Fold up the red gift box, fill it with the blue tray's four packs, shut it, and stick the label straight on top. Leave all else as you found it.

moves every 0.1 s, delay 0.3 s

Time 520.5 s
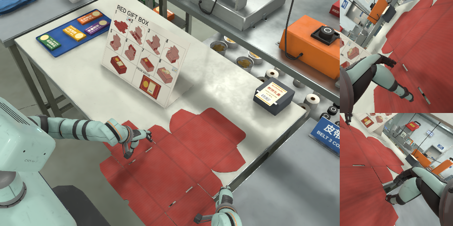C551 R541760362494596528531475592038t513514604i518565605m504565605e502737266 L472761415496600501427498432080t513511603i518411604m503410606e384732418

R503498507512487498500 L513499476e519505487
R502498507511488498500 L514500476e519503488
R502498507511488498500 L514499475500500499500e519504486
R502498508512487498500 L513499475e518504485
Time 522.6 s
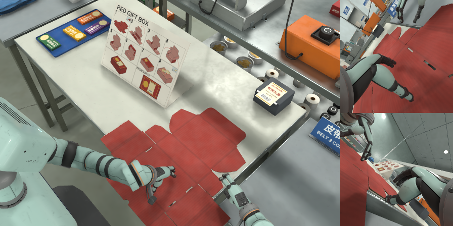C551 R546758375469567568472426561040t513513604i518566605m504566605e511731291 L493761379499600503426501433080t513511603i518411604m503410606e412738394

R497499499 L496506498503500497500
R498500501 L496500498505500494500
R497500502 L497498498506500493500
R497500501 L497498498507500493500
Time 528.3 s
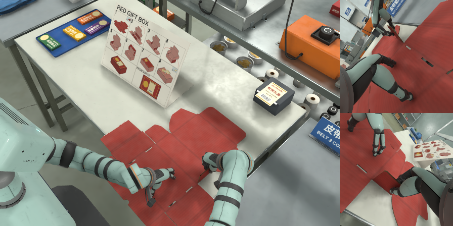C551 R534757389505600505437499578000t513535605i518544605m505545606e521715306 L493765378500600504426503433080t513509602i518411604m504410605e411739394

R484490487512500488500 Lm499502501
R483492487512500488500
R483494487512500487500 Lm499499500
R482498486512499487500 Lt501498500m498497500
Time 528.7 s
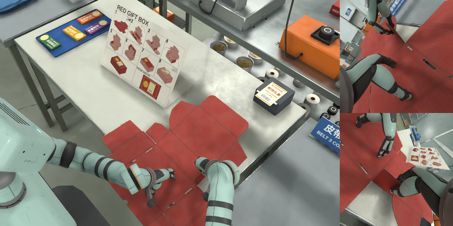C551 R530752385524595522438498578000t513535605i519544605m506545605e520722291 L493764378500600504426503433080t513508603i518411604m505414606e411739394

R481501486512499488500 Lm498495500
R482504486512500488500 Lm498494500
R483507487511500488500t507530483i498482490 Lt502499500m498493500
R488507491507500492500 Lm498492500
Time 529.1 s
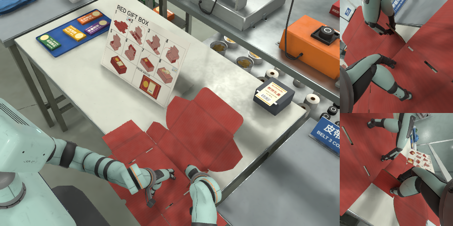C551 R524750380542582538437496577000t512535604i519544605m506545605e514729278 L493764378500600504426503433080t512507603i518411604m504416605e411739394

hold
R498504500 Lm498493500
hold
Rt510530483
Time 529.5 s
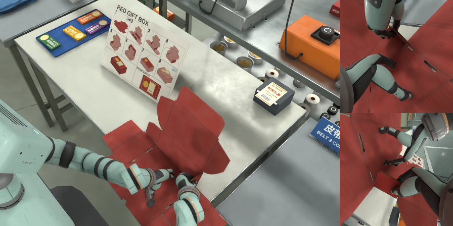C551 R519751375553569549436494577000t510535604i517544605m506545605e504736268 L492764378500600504426502433080t513507603i518411604m504412605e411738394

Lt502499501
hold
hold
L499505501
Rt510530483m498487493 Lt502499500m500499500
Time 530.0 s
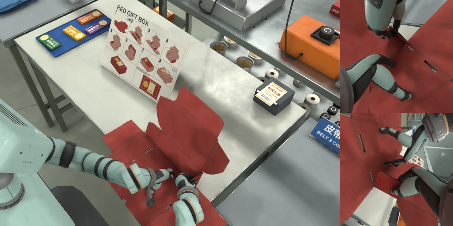C551 R519751375553569549436495577000t511535604i517544605m506545605e503737267 L493765378499600504426502433080t513507603i518411604m503408605e411738394

hold
hold
Rt511530483m500489494 Lm500500501
hold
Lm500501501
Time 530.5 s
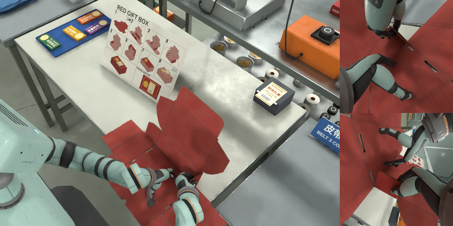C551 R519751375553569549436495577000t511535604i516544605m504545605e503737267 L493765378499600503426502433080t513507603i518411604m503408605e411738394

hold
Lm500502501
hold
Lm501503501
Rt512530483
hold
R498504499501500499500 Lm501504501
R493507495504500495500e483509490
R490509493506500492500e477511486
R494507495e485507491 Lm500504501
Lm500505501
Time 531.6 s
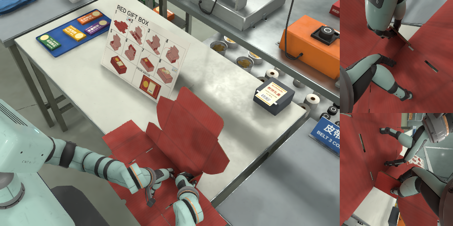C551 R519751375554568550436494577000t511535604i516544605m504545605e502737267 L493765378499600504426502433080t514508603i518411604m503409605e411738394

hold
Lt501498500m500506501
hold
Rt512531483m500489495
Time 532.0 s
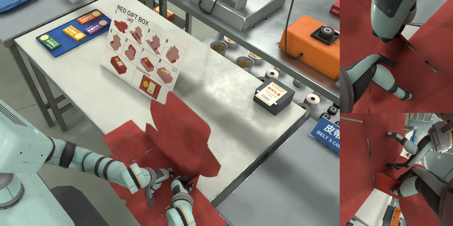C551 R516752373559560554436495576000t512535604i516544605m504545605e496740263 L492765378499600503426502433080t514508603i518411604m504408605e411739394

Lt500498501m500507502
hold
Rm499488494
Lt500498500m501507502
R499504500t510525487i500485492m498489495 Lm501508502
R498502498t504510496i500494497m498495498
R496499497t500499500i500501500m501500500
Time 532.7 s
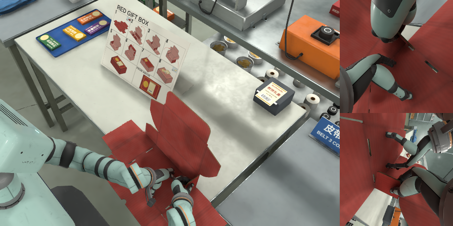C551 R516752373559560554436495576000t512535604i516544605m506545605e496740263 L493765378499600504426502433080t513508603i518411604m503409605e411739394

R495496496t500499500m502501500
R493494495t500499500i500502500m501502500
R493493494t501499500i500503500m501502500 Lm501508501
R494494494t501495499i499506500m501505499 L498504500
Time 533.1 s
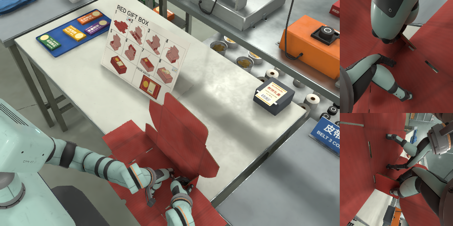C551 R515752372559561553436495577000t512533605i517545605m505546606e496740263 L493765378500600504426502433080t513508602i518411604m503409605e411739394

R495496491501499504500t501489499i500511500m500509499 L498496501499504501500e500497507
R495499487502499509500t500485500i501515501m499511500 L498486502500508501500e500495512
R495501484502499512500t500485500i501515500m499512500 L497485503500512500500t499502501m500502501e498492519
R494500483502499512500i501509500m499510500 L496492504500516500500t499504501m499495500
